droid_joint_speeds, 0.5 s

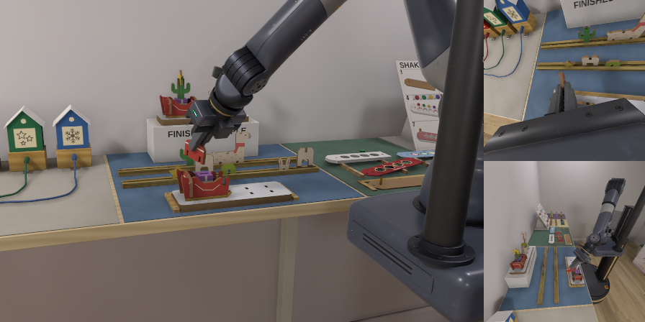R joints -56 36 101 106 -21 103, 419 389 117, 60 27 -75, 34 -94 -7, 5. Torso joints 534. Base. Camera -540 629 371, 90 -32 -28, -33 -94 3

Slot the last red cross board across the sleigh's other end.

[-0.21, -0.06, 0.03, 0.52, -0.58, 0.09, 1.00, 0.000, 0.000, 0.000, 0.000]
